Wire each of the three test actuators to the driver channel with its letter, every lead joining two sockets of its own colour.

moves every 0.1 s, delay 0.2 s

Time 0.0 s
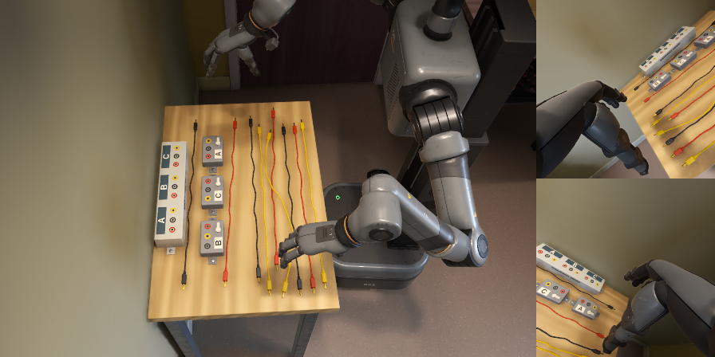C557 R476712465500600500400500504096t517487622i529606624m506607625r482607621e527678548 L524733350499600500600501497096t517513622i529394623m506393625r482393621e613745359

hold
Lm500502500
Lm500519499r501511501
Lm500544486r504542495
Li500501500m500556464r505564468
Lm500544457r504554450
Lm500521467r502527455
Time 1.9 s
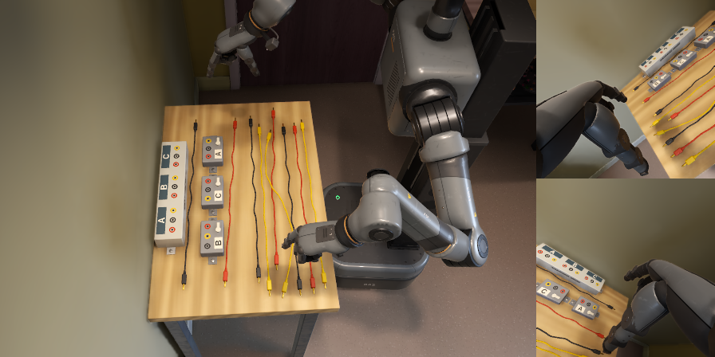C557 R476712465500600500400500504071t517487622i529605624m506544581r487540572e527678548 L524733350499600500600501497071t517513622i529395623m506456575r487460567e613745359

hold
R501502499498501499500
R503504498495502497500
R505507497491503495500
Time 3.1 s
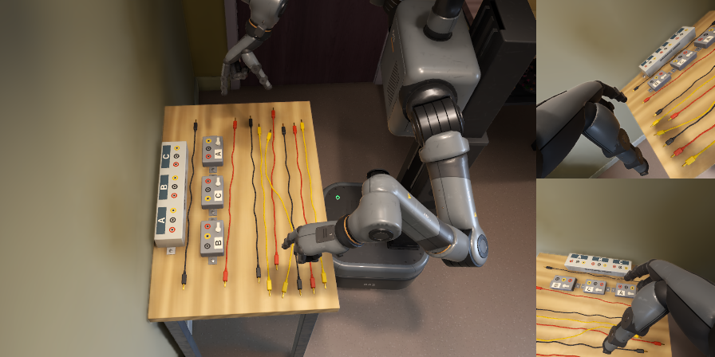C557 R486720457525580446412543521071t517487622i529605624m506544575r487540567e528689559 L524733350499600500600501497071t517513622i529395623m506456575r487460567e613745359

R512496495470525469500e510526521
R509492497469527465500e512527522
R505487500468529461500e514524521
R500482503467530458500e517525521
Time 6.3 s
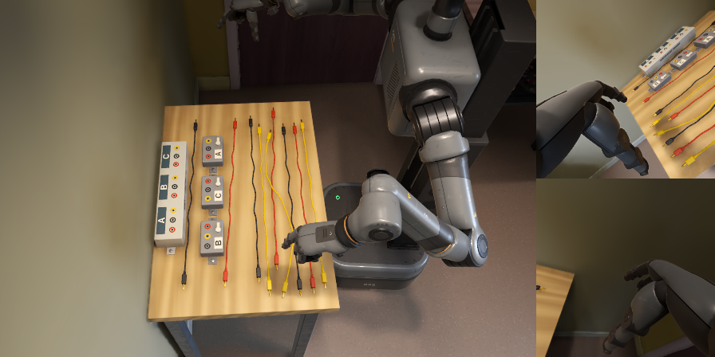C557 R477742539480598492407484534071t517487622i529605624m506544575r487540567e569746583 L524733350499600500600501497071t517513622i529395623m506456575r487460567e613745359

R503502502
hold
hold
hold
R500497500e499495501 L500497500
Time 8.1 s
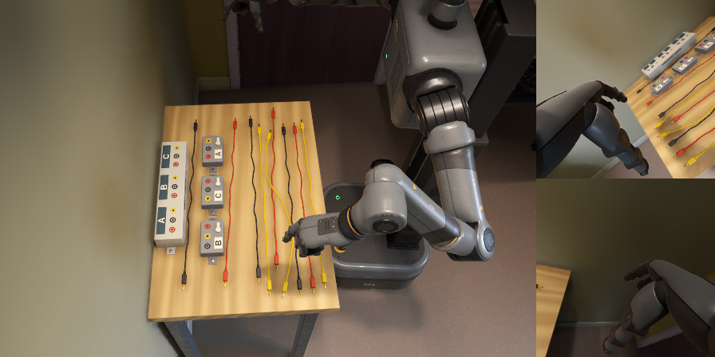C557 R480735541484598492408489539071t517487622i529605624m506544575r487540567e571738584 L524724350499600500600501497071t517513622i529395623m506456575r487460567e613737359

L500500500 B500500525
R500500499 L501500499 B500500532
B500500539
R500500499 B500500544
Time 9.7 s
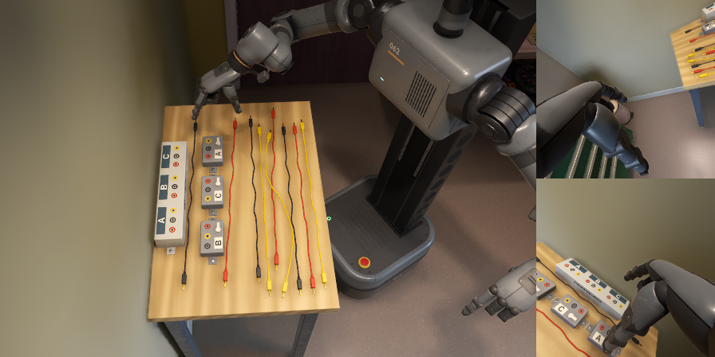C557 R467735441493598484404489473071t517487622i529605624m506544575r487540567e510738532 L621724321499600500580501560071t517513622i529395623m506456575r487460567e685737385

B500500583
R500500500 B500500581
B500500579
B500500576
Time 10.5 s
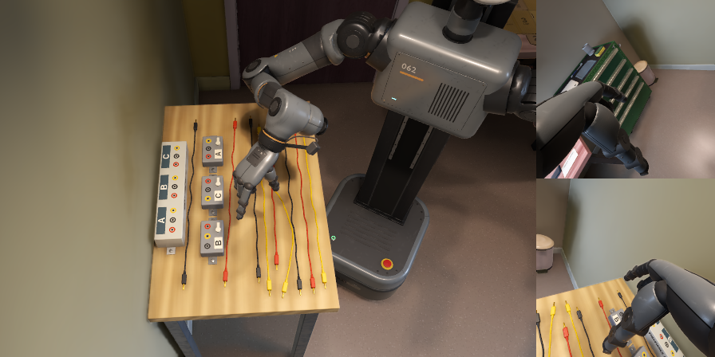C557 R498735377501598483428489432071t517487622i529605624m506544575r487540567e495738478 L690724342500600499544501590071t517513622i529395623m506456575r487460567e717737427

R499500501 B500500552
B500500546
B500500539
L499500499 B500500533
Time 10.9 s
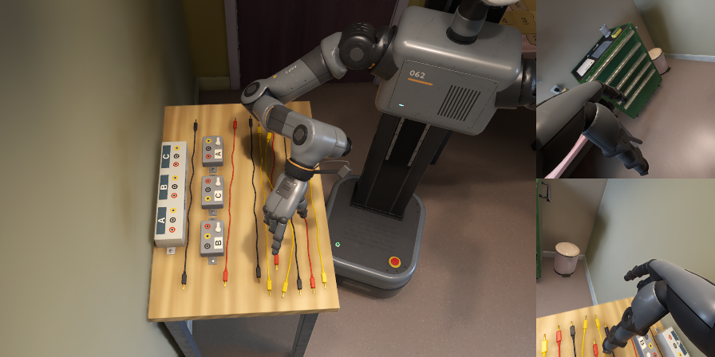C557 R513735361504598483438489422071t517487622i529605624m506544575r487540567e495738463 L708724354500600499530501595071t517513622i529395623m506456575r487460567e722737441

B500500526
R499500501 B500500518
L499499500 B500500510
R499500501 B501500504
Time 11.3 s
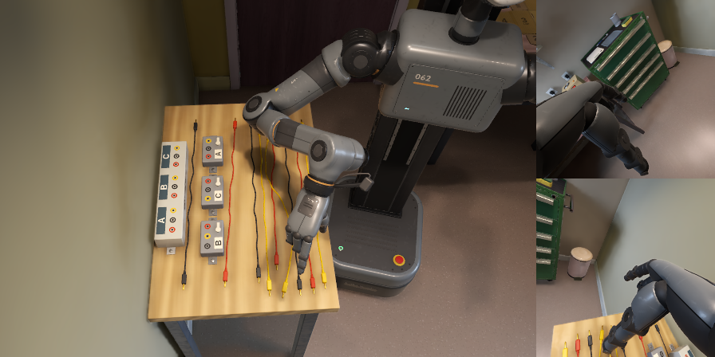C557 R524735352505598483446489417071t517487622i529605624m506544575r487540567e497738450 L719724363500600499521501598071t517513622i529395623m506456575r487460567e725737452

B510500501
B524500500
B539500500
B549500500
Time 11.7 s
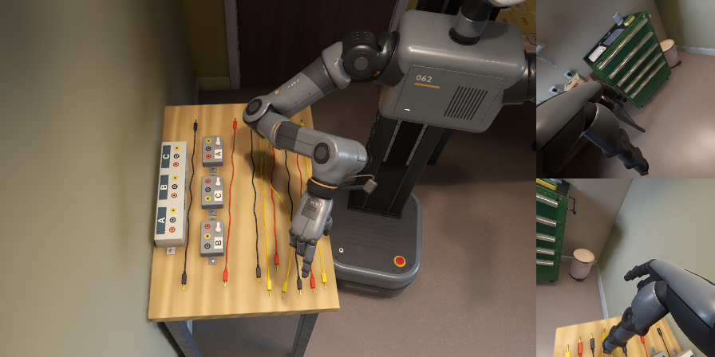C557 R524734349505598483447488416071t517487622i529605624m506544575r487540567e496738444 L719724362500600498519502598071t517513622i529395623m506456575r487460567e724737450

B555500501
B554500501
B547500501
B536500501
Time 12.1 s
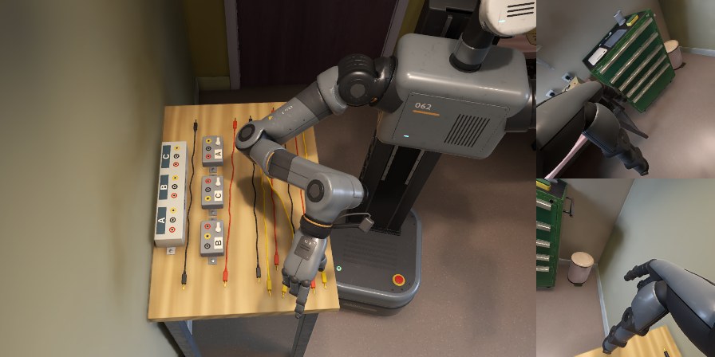C557 R520735324506598484447489416071t517487622i529605624m506544575r487540567e492738421 L714724337500600500519500598071t517513622i529395623m506456575r487460567e720737427

L501499503 B522500501
B507500499
B500500494
B499500486
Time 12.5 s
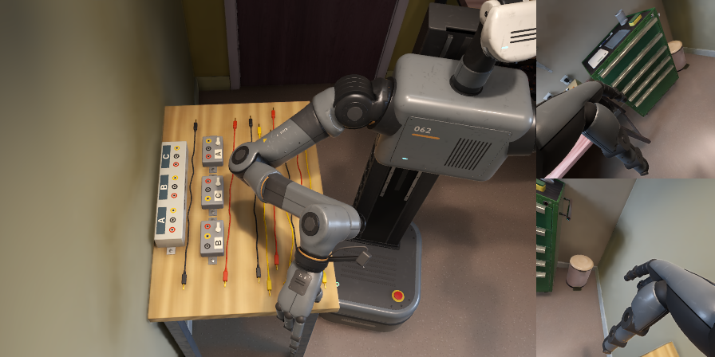C557 R518735312506599484447489416071t517487622i529605624m506544575r487540567e490738411 L713725326500600500519500598071t517513622i529395623m506456575r487460567e718737417

B499500477
R498502497 L498501496 B500500469
R498501499 B500500462
R499500501500501500500 B500500456
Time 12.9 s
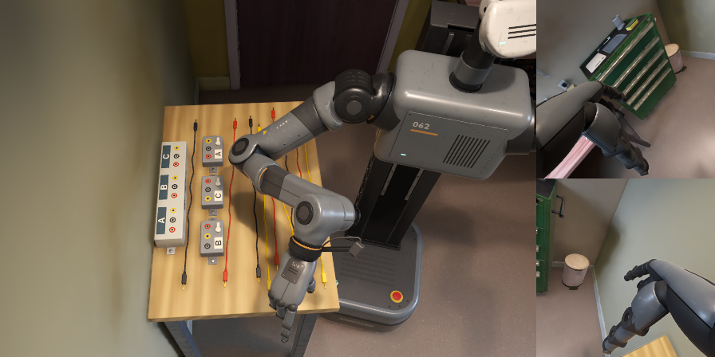C557 R511735320505598483442489419071t517487622i529605624m506544575r487540567e489738418 L706724321500600499525501597071t517513622i529395623m506456575r487460567e717737411

L499499502 B500500450
R500499501 B500500444
R499500500 B500500438
B500500433
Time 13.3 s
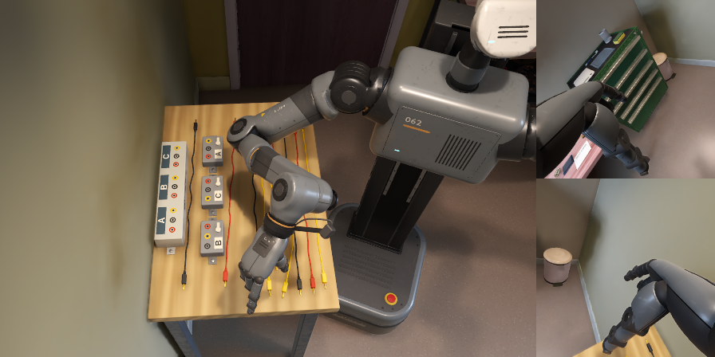C557 R495735336502598482430489429071t517487622i529605624m506544575r487540567e487738436 L688724308500600499539501592071t517513622i529395623m506456575r487460567e712737394

L499500500 B500500429
B500500425
B500500422
R500500501 B500500419
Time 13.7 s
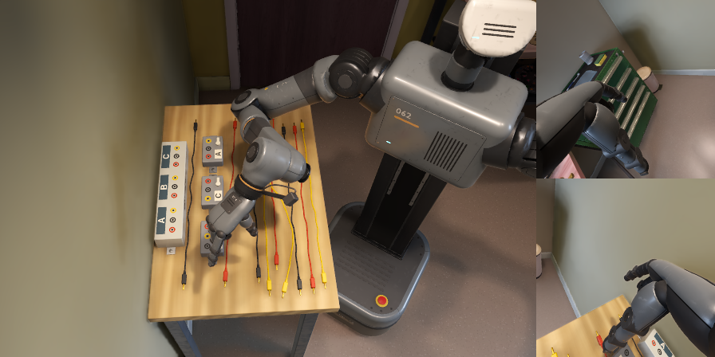C557 R478735358499598483418489443071t517487622i529605624m506544575r487540567e489738454 L662724295500600499556501583071t517513622i529395623m506456575r487460567e704737378

B500500417
B500500416
B500500417
B500500418
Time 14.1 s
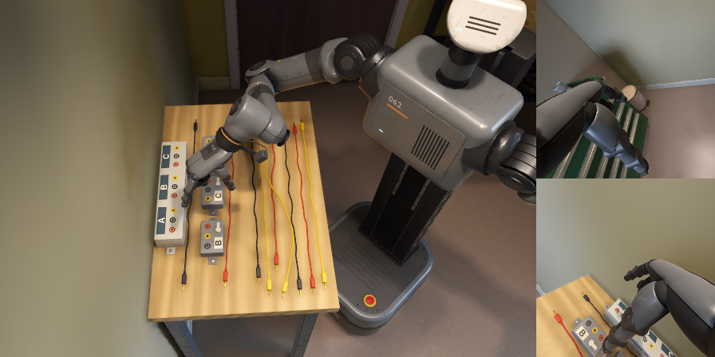C557 R461735396494598484406489468071t517487622i529605624m506544575r487540567e500738489 L621724285499600500576501565071t517513622i529395623m506456575r487460567e682737351

L500500500 B500500420
B500500422
B500500424
B500500428
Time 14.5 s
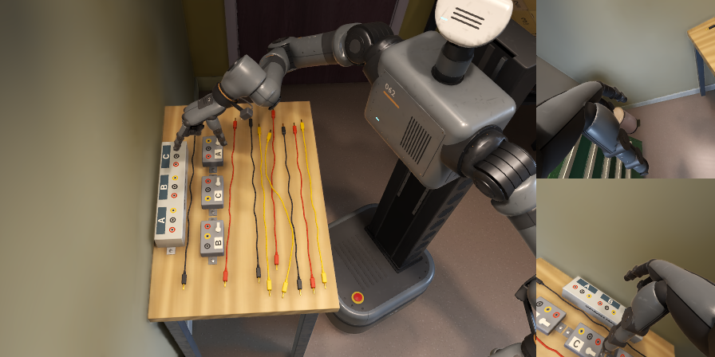C557 R456735433490598486401489492071t517487622i529605624m506544575r487540567e517738513 L584724285499600500590501544071t517513622i529395623m506456575r487460567e659737335

B500500433
B500500438
R500500499 B500500444
L501500499 B500500450
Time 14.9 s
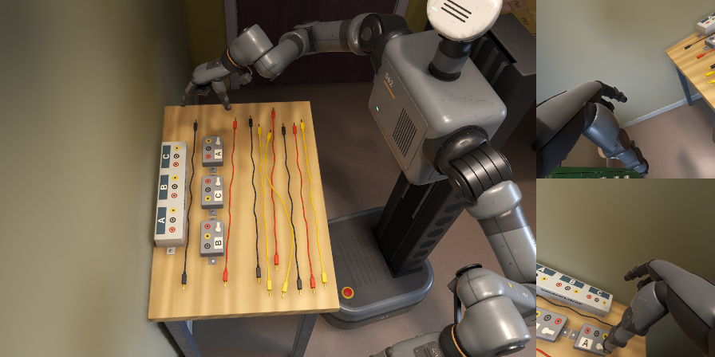C557 R458735461488598488401489510071t517487622i529605624m506544575r487540567e530738527 L557724292499600500596501527071t517513622i529395623m506456575r487460567e642737328

B500500457
L501500500 B500500463
L501500500 B500500471
R500499499 B500500478
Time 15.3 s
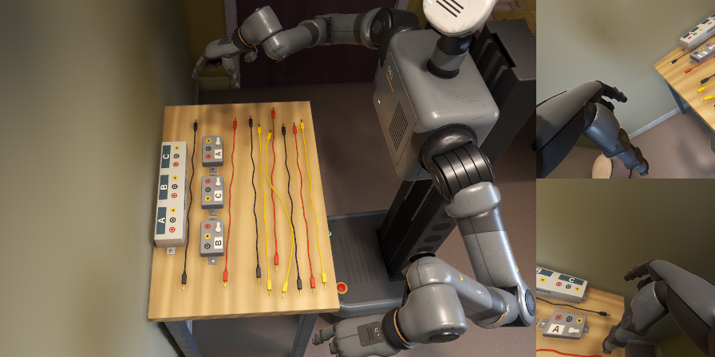C557 R464735482486598490404489525071t517487622i529605624m506544575r487540567e546738538 L536724301499600500599501512071t517513622i529395623m506456575r487460567e625737323

L501500499 B500500486
R500500498
L501500499
R500500500
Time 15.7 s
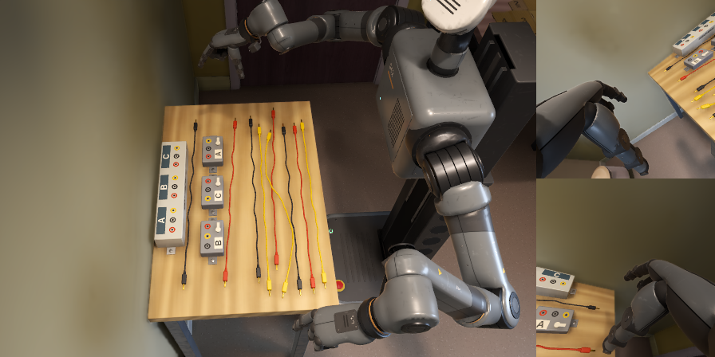C557 R467735491485598490406489531071t517487622i529605624m506544575r487540567e553738542 L528724305499600500600501506071t517513622i529395623m506456575r487460567e617737322

hold
hold
hold
R498502500501500500500t500504501i499491501 L496502503499500500500t500496501i499509501
R497505499503500500500t500510502i499485502 L491505506498500500500t500490502i499515502
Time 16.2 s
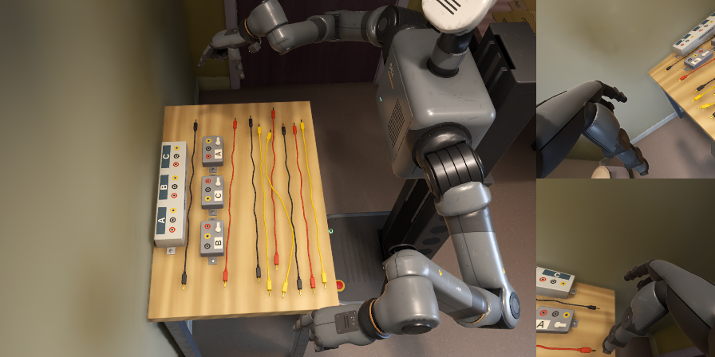C557 R466735490485598490405489531071t517487622i529605624m506544575r487540567e553738542 L529724305499600500600501506071t517513622i529395623m506456575r487460567e617737323

R494510498504499499500t500511501i499484501 L484509511497499501500t500489501i499516501
R491513498506499499500t500511500i499487500 L478513516496499501500t500489500i499513500
R488516498508499499500t500512500i499489500 L472516520494499501500t500488500i499511500
R487519498509499499500t500513500i499488500 L468518522493498502500t500487500i499512500
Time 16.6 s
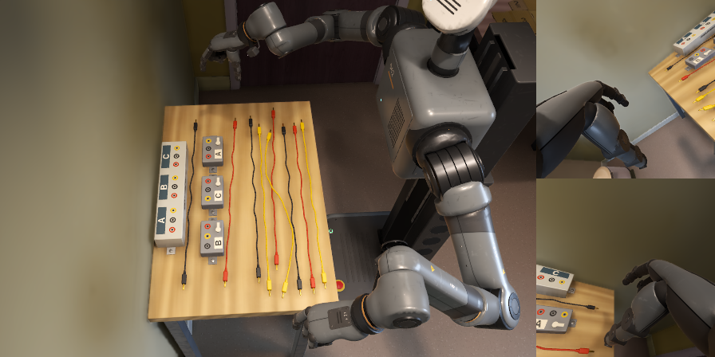C557 R465738490486599495405488529053t517497624i527590625m506544575r487540567e551737541 L524727308499600497600502507053t517503624i527410625m506456575r487460567e616737322

R487521497509499499500t500514500i499488500 L466520523493498502500t500486500i499512500
R488521497509498498500t500512500i499488500 L466520524493499502500t500488500i499512500
R487520497509498498500t500510500i499488500 L466519523493499502500t500490500i499512500
R487520497509499499500t500508500i499489500 L467519523493498502500t500492500i499511500
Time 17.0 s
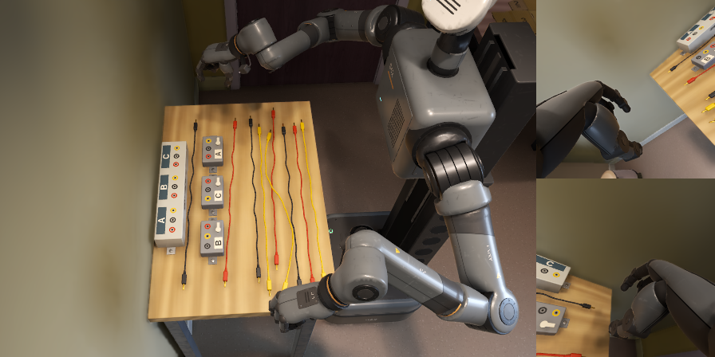C557 R460745489487599507405486527034t517510623i526577625m506544575r487540567e548736540 L511734316498599488600503509034t517490623i526423625m506456575r487460567e613735320

R487520497509499499500t500508500i500494500 L467520524493498502500t500492500i500506500
R487520497509498499500t500509500i500496500 L466520524494498502500t500491500i500504500
R487520497509498499500t500510500i500498500 L466520523494499502500t500490500i500502500
R487520497509499499500t501509498i499487496m500500499r500500499 L466519523493499502500t501491498i499513496m500500499r500500499
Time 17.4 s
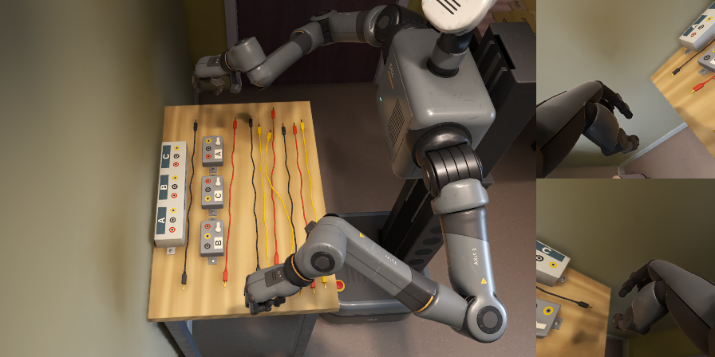C557 R454754488490597521404485522017t517521624i525564625m506544575r487540567e543736536 L496743326497597477599506511017t517479624i525436625m506456575r487460567e603731315

R487521497509499499500t499500500i500499500m500499500r500500501 L466519523493498502500t499500500i500501500m500501500r500500499
R488521498509499499500t500501499i500498499m500499500r500500501 L465520523494498502500t500499499i500502499r500501500
R488521497509498499500t501515496i499489495m500500498r500500498 L466520524494499502500t501484496i499512495m500500498r500500498
R489521497509498499500t500500501i500503501m500501500r500500499e490499490 L467520524493499502500t500500501i500497501m500499500r500500501
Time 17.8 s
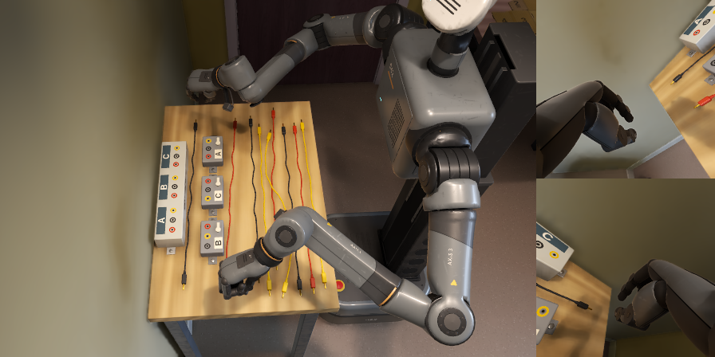C557 R448764488491593536403483518005t517530623i524558624m506544575r487540567e537737530 L479753336496594466599509513005t517471623i524442624m506456574r487460566e581731315

R491522498509499499500t500503500i500498500 L467520523493499502500t500497500i500502500r500499500
R493523499509499499500t499493502i501510503m500500502r500500501 L467520523494498501500t499507502i501489503m500500502r500500501
R495524498508499499500 L469523522494498501500
R495523498507499499500 L471526521493499502500
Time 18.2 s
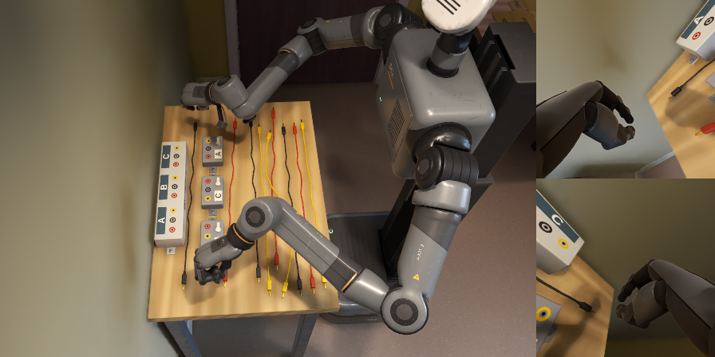C557 R443772487491588547402483514000t517534623i524557624m506544574r487540566e534737526 L466760345495590457598512514000t517466623i524443624m506456574r487460566e568736321

R496520498505499499500i500502501 L474530518494499502500
R497517499503499500500 L477532516494499502500
R498513500 L481532513495499501500
R499508500 L485528511497500501500
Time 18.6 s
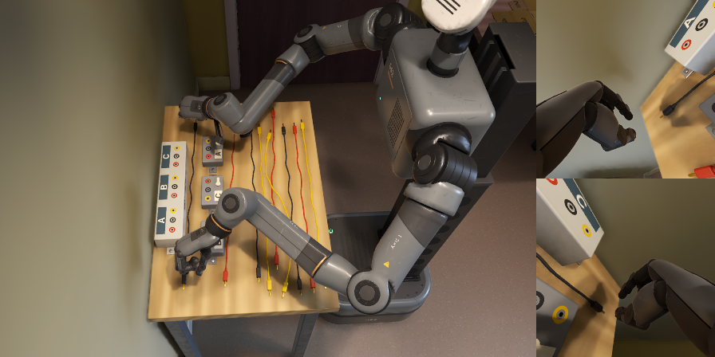C557 R441783487492582557402483510006t517531623i525562625m506544575r487540566e532739521 L451773354495585447598515516006t517469623i525438624m506456575r487460566e553742335

L490520507498500501500
R501501500 L495513504
L498506502
R500500500
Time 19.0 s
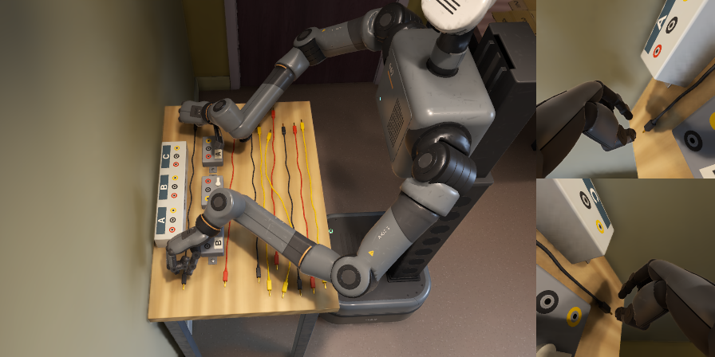C557 R440786487491582557402483510006t517531623i525562625m506544575r487540566e532740520 L445783358495582443597517516006t517469623i525437625m506456575r487460566e549744341

hold
L500500499
L500501499
R501505500 L501506500500499500500
R501511500500501499500 L501512500
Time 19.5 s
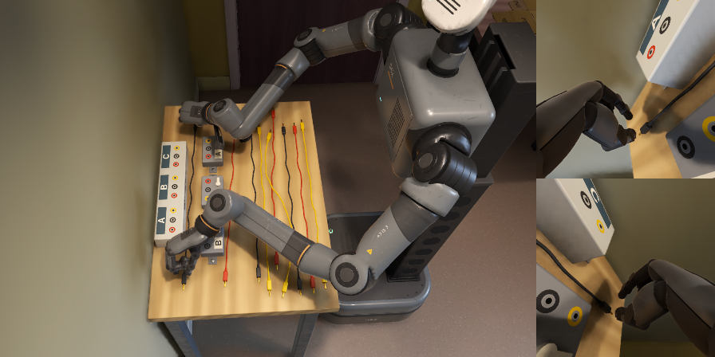C557 R440786487491582557402483510006t517531623i525562625m506544575r487540566e532740520 L445785358495582443597517516006t517469623i525437625m506456575r487460566e548744342

R501515500 L500515500500499500500
R500515499 L500515500
R501512500 L501513500
R501508500e499499499 L501509500
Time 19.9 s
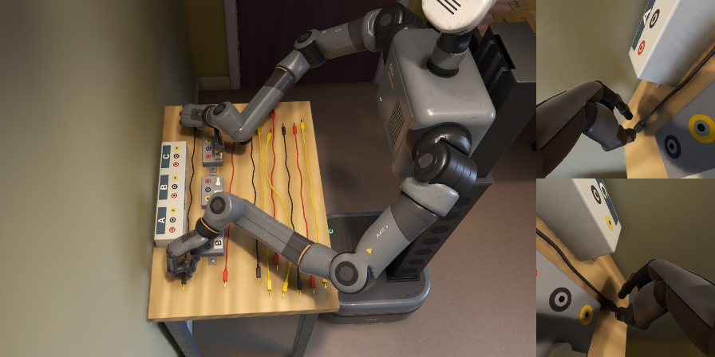C557 R441790487493582557402484511006t517531623i525562625m506544575r487540566e533741519 L445789358495582443597517517006t517469623i525437625m506456575r487460566e549745344

hold
R500502500 L500503500
Rt501499501 Lt501500500
R499502500500500500500t501503501i500494500 Lt502494499i500505499m500500498r500500499
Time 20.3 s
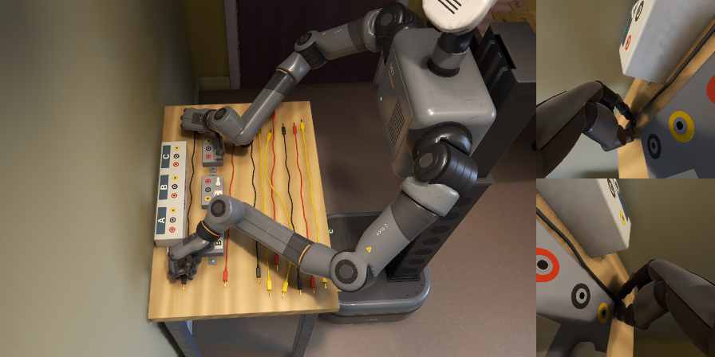C557 R441794486492582557402483511005t516531623i525562625m506544575r487540566e533741518 L445793358495582443597518517005t516468623i525438624m506456575r487460566e549746345

Rt501504501 Lt502489497i499510497m500500497r500500497
Rt501505500i500494500 Lt503487496i499513495
Rt501506499i499493499 L500502500500500500500m500500497r500500497
Rt501504499i500495498 Li499511496m500500497r500500497
Rt501509497i499490496m500500498r500500499 Lm500500497
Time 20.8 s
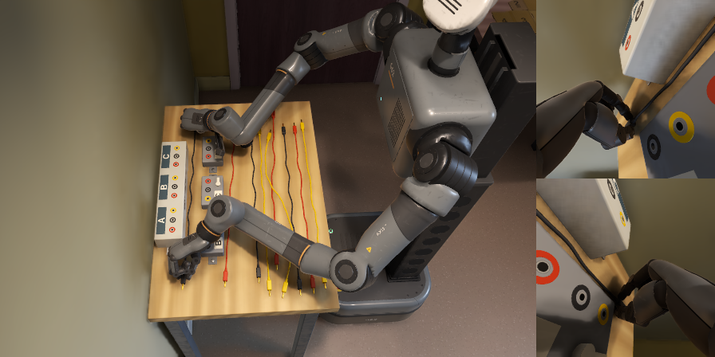C557 R441794486492582557402483511001t516533624i524558626m506544575r487540566e533741518 L445793358495582443597518517000t516463622i525440624m506456573r487460564e549746345

Rt502514495i499485493m500500497r500500497 Lm500500497r500500497
Rt502515495i499483493 Lm500500497r500500497
Rm500500497r500500497
Ri499485494m500500497r500500497 Lm500500497r500499498
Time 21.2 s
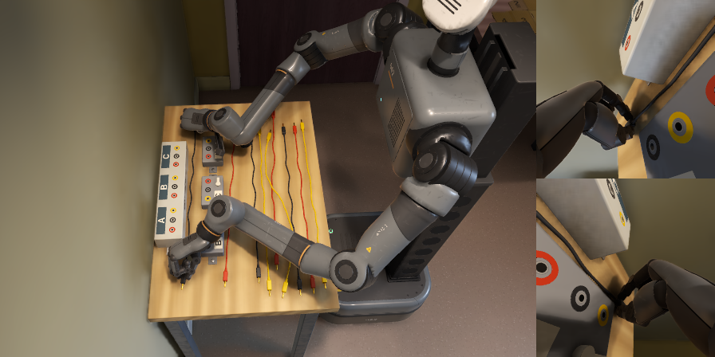C557 R441794486492582557402483511000t515536623i524557625m506544573r487540565e533741518 L445793358495582443597518517000t516463622i525441623m506456569r487460561e549746345

R501502501t505513496m500500497
Rm500500497r500500497
Lm500499498r500499499
R501499500499500500500t505515495i499484493m500500497r500500497 L500499500501500500500t502490497i499511496m500499498
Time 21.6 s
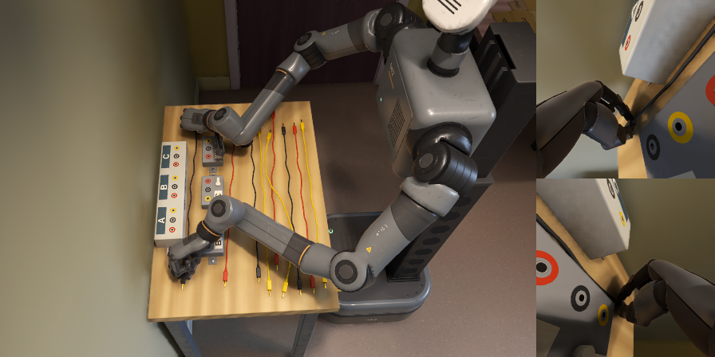C557 R441794486492582557402483511000t514536623i524557625m506544570r487540561e533741518 L445793358495582443597518517000t516463622i525441623m506456566r487459558e549746345

R501493499497500500500 L500493502503500500500
R501483497494501501500t504513496i499486494m500500497r500501498 L499482505506500500500t502492498i499509497r500499499e499495494
R501472494491501502500t504508498i499490497m500500497 L499471510509499500500t502497499i500504499e498494493
R502464491488502503500t504506498i499492497 L499462514512499501500t502498500i500502500e497494495
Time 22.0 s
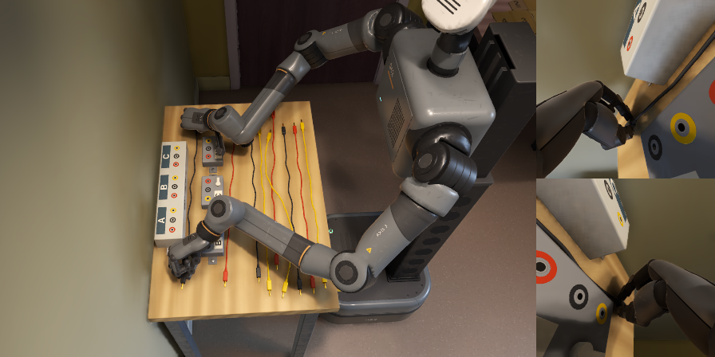C557 R441792486492584554402483511000t515536623i524556625m506544567r487540558e533741520 L445791359495584445597518518000t516463622i525442623m506455564r487458557e549745343

R503458489484502503500m500501499r500501499 L498457518515499502500e496495497
R504456487483502504500 L497456520517498501500t502497500i500504499e494495501
R505458486483503504500t503508498 L497458522517498501500t501496499e492496504
R505461486482504503500 L496461523517498501500t501495499m500500501r500500501
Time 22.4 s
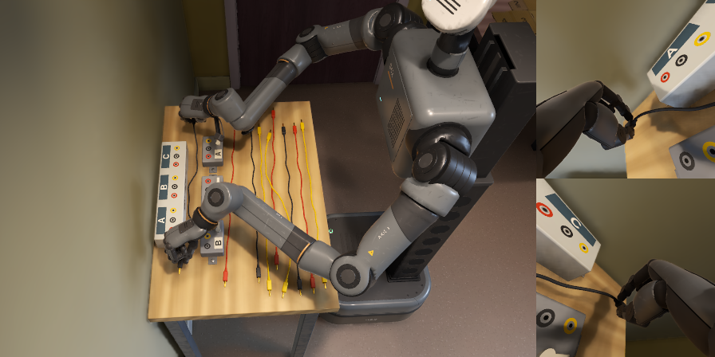C557 R442776481489593536403482518000t516534623i524556625m506544564r487542557e535739524 L444774366493593463596516522000t516464623i525440624m506455564r486457557e547743342

R506465486482504503500 L496465522517498501500i500505499
R507468486483504503500 L495468521517498501500
R507471486483504503500e502502499 L495471522517497501500
R507475486483505503500 L495474522517497501500t501495499i499506498
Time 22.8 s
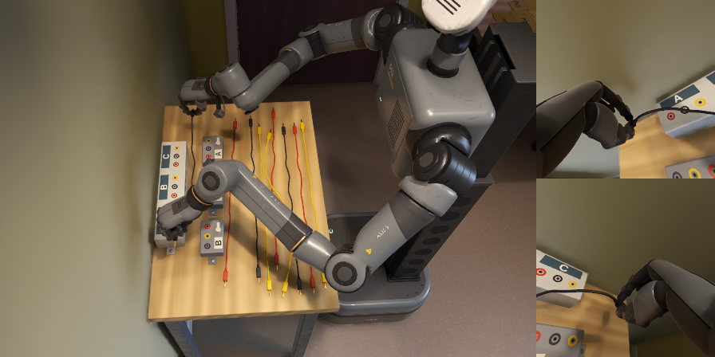C557 R444760474486598511405483528000t516534623i524556625m506545564r487542557e536740525 L442758377492599488595511529000t516464623i525441624m506455564r486457557e543742346

R508480486483505503500 L495479521517497501500
R508485487483505502500 L494485519517497501500
R508490489483506502500 L494490516517497501500
R508495492483506502500 L495495511517497501500
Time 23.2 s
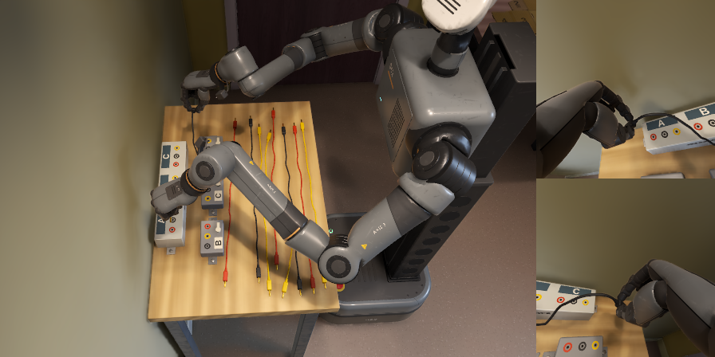C557 R447750467482598489408487537000t516534623i524556625m506545564r487542557e537742524 L440749386490599511594505534000t516464623i525441624m506455565r486457557e540742350

R508498496483506502500 L496499506517497501500
R508502499483506502500 L496501502517496501500
R508507501483506501500e522515500 L496504499517496500500t502494498
R507513502483507500500e524515500 L497509497517496500500
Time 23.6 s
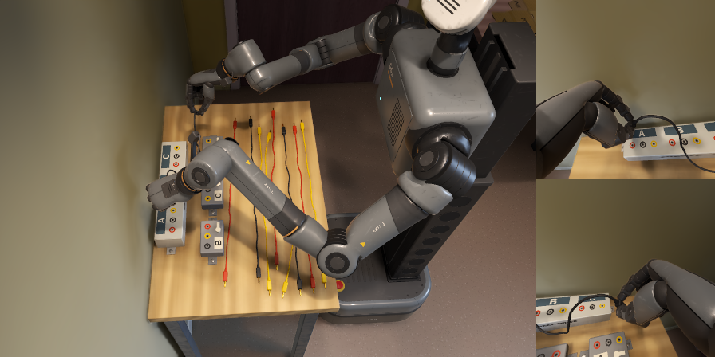C557 R451747463477590463413497548000t516534623i524556625m506545564r487542557e545750521 L437746393487591539592496539000t516464623i525441624m506455565r486457557e541745355

R506519502483507500500 L497514497517496500500
R505525502484507500500 L498518497516496500500
R503530502485506500500 L499521498515497500500
R502535501487506500500 L500527499514497499500
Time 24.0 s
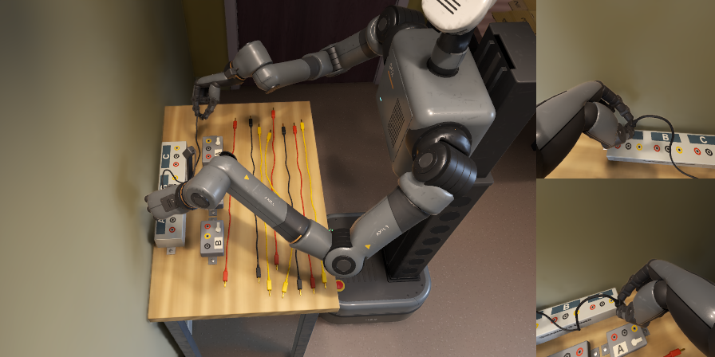C557 R454753463472578443418511556000t516534623i524556625m506545564r487542557e556757520 L435750392484578560590486542000t516464623i525441624m506455565r486457557e546751357

R502539501489505500500 L501533500511497499500
R502539500493503500500 L500534499507498500500
R501536500497502500500e515505497 L500532500e510507500
R500528500498501500500 L501526499501500500500
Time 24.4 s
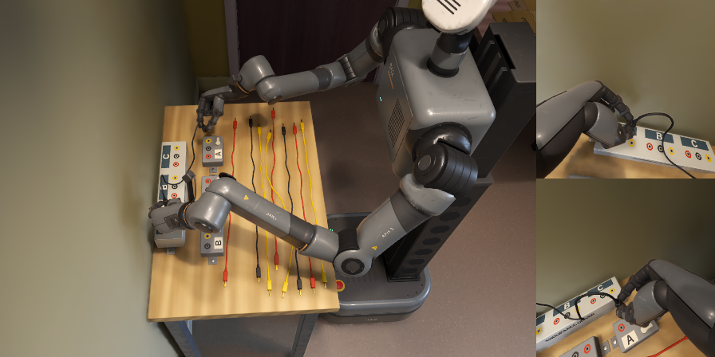C557 R455769463468566432423523559000t516534623i524556625m506545564r487542557e568763517 L435762392482566573588477542000t516464623i525441624m506455565r486457557e552756359

R500518500 L501518499
R501509499 L500509500
R501503500 L500503500
hold
